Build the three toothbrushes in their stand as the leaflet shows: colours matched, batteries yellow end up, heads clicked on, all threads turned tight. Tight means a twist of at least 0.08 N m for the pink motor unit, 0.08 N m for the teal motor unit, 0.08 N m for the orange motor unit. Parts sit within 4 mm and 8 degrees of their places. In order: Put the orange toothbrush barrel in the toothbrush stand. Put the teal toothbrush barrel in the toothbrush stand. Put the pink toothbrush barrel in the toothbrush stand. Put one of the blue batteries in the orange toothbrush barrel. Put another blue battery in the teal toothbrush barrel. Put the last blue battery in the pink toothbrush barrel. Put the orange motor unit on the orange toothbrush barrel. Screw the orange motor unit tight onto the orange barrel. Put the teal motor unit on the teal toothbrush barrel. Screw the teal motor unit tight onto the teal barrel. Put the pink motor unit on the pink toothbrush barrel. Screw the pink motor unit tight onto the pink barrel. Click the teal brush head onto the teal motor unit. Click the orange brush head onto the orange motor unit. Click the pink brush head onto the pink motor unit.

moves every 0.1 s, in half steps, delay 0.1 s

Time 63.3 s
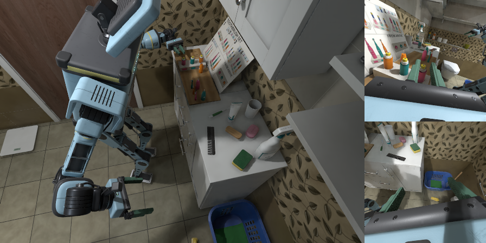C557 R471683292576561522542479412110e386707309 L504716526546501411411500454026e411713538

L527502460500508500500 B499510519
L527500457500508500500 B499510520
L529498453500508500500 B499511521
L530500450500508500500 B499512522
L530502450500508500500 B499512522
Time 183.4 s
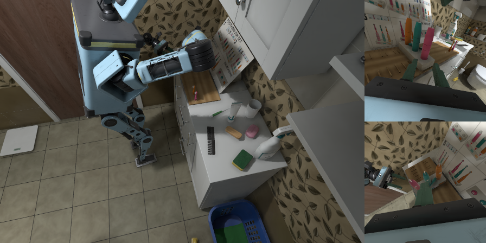C557 R520691507507568573599503488000e519619398 L490726532583520447446500416040e368722556

R445506517511482514500e508518504
R433506518516478518500e512532503
R427500520520476520500
R424492522524478519500
R422486523530480520500e518540507
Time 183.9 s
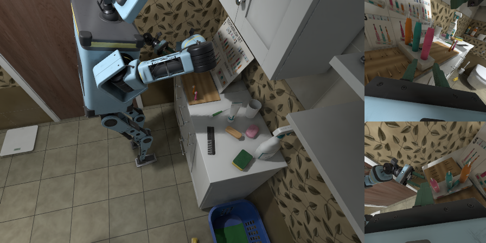C557 R503692512483557581598517508000e520622400 L491726532583520447446500416040e368722556

R427478523535482523500e511534514
R436466525540488523500e509532516
R447464523541496521500e511544514
R466456521544504519500e510544513
R483460518543514517500e510550513
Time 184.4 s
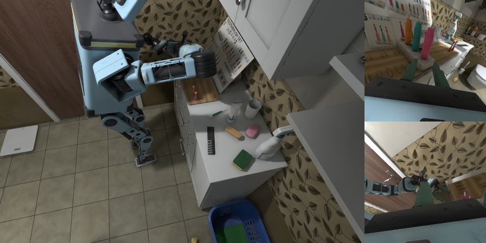C557 R486684518467521592592529527000e523633403 L490726532583520447446500416040e368722556

R502462516542524516500e508550511
R521470512538532511500e506552511
R535482503532540509500e504552512
R549496495523548508500
R559514488514554505500
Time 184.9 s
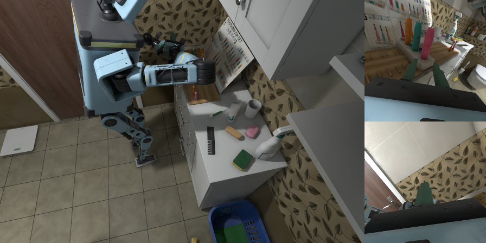C557 R491677521494486599594532511000e525646406 L490726532583520447446500416040e368722556

R561528481506556501500
R561540474496556498500
R556550465486554498500
R549558458480552497500
R542560456475548496500
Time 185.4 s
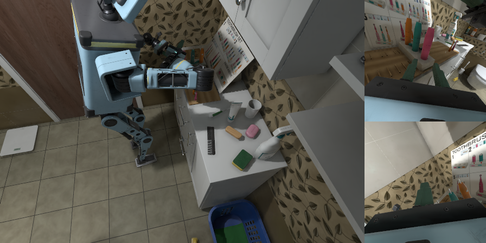C557 R506687514542488590588531463000e525659409 L490726532583520447446500416040e368722557

R535560453469544496500e494540505
R527558452469538496500e493538500
R518554451470532497500e494532502
R512546456472526499500e495526504
R508538464474520499500e495522504
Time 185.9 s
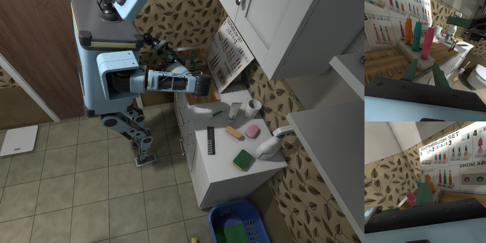C557 R514703501571509570569512428000e523669410 L490726532583520447446500416040e368722556

R504528472479516498500e495516504
R502520479486510498500
R500512487492506499500
hold
hold
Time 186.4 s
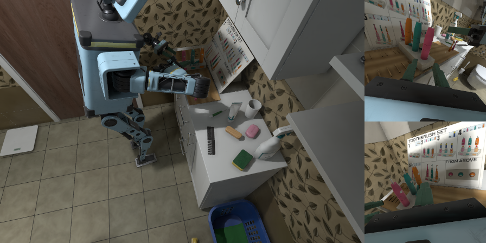C557 R515709494578517560561500420000e522673410 L490726532583520447446500416040e368722556

hold
hold
R504524522500500500524
R509552546
R511570562
R511574567
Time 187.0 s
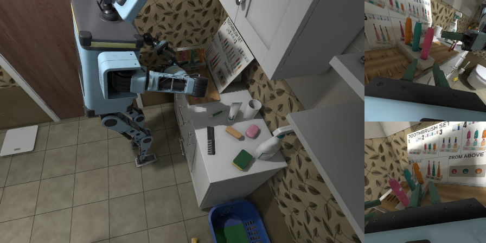C557 R516716501579517559560500420024e521676414 L490726532583520447446500416040e368722556

R505564559
R498546544
R496524525
Re497500510
hold
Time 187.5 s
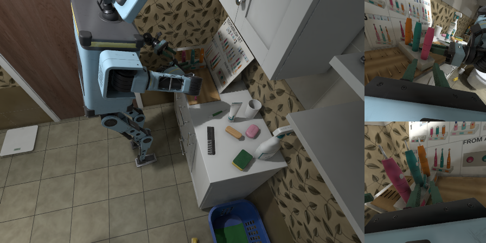C557 R517729513579517559560500420024e515685425 L490726532583520447446500416040e368722556

hold
R509512506
R518520514
R519518516500500503500
R517510512
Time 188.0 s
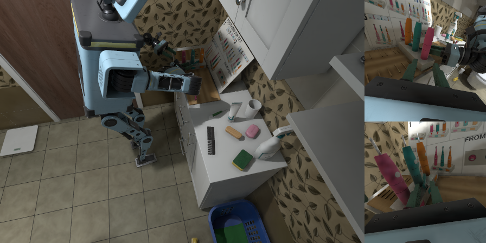C557 R519731515579518559560500420024e515686426 L490726532583520447446500416040e368722556

R516506511500500500500
R513504510
hold
R501500502500500500476
hold
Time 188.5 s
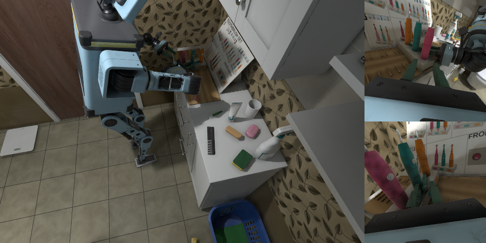C557 R522733517579518559560500420024e514686427 L490726532583520447446500416040e368722556

hold
hold
R502500499
R503494488
R506488475
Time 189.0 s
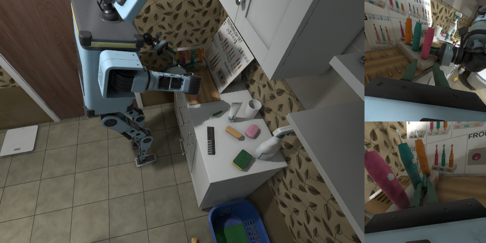C557 R522732517579518559560500420012e514686426 L490726532583520447446500416040e368722556

R509484458
R512484446500502503500e519478458
R514482442496512508500e518478464
R515478444491524514500
R515474444486536521500
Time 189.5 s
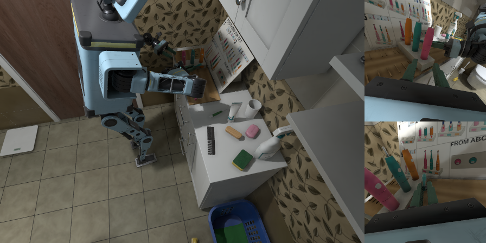C557 R525728504581523554555501417012e519681417 L490726532583520447446500416040e368722556

R513468445485544526500
R509476453489546531500
R507482460490546533500
R503486468493548533500
R499492476495548534500e490510527
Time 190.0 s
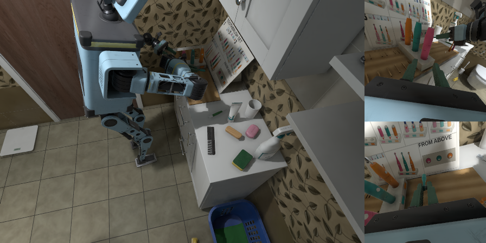C557 R528721491585550516519501402012e519680416 L490726532583520447446500416040e368722557

R497496482498546534500e493500530
R496498485501546534500e503472533
R496500488504546532500e507458530
R494500492507546532500e507462522
R491502494510546533500e506466515
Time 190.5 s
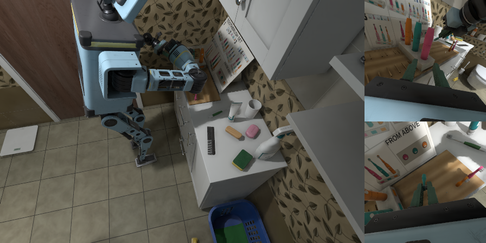C557 R527720486565574483475500403012e519677423 L491726532583520447446500416040e368722556

R489504498514546532500e509464508
R488504501517544530500e510460503
R490504503519544528500e509460496
R491504504522546529500e510458487
R492504506525546526500e511462482
